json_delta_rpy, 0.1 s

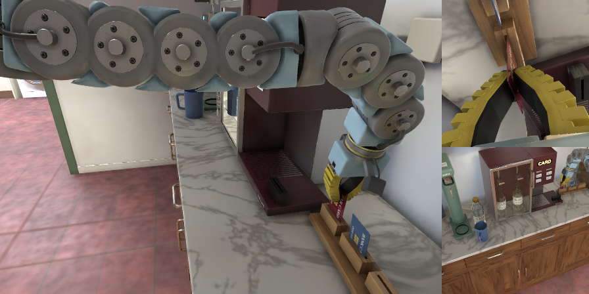R 770 -221 90, 14 22 -96, -85 52 0, 0. Base. Camera 306 -429 433, 54 71 -46, 80 -60 0

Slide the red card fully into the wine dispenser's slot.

{"arm": {"position": {"x": 0.0, "y": 0.2, "z": 8.3}}}
